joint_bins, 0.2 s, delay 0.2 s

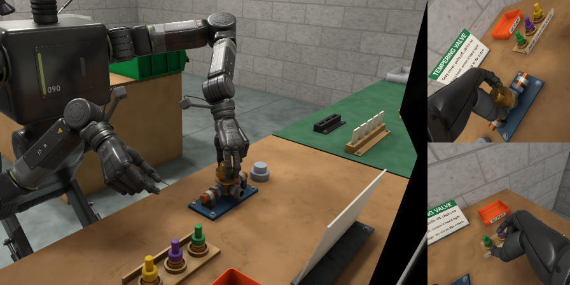R joints 29 12 -39 124 -11 -91 102, 499 -48 160, 54 54 -64, 71 -71 0, 19, tips 15 23 124, 15 70 125, 6 44 75, -10 40 66, -22 39 59. L joints 107 54 -124 111 63 -36 45, 490 202 92, 0 0 -100, -89 46 0, 46, tips 15 -15 124, 24 -76 126, 6 -77 126, -10 -42 56, -22 -42 51. Torso joints 285. Base. Camera 1042 -486 563, -60 69 -40, 75 66 2

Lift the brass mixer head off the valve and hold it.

128 128 128 128 128 128 128 50 128 128 128 128 128 128 128 128 128 128 128 128 128 128 128 118 105 140 128 120 60 215 84 128 128 128 128 128 128 128 128 128 128 128 128 128 128 128 128 128 128 128
